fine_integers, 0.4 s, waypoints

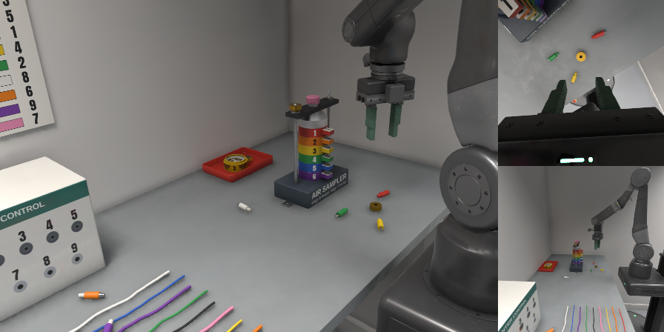R 346 -204 995, 0 0 -100, -52 -85 0, 44. Base. Camera -73 635 1323, 65 -65 -40, -72 -69 -5
34638,-20415,99543,-30233,8454,-9,4371,0,0,0

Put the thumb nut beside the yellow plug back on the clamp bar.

34718,-20438,89428,-31260,-2984,-49,4371,-18,3,0
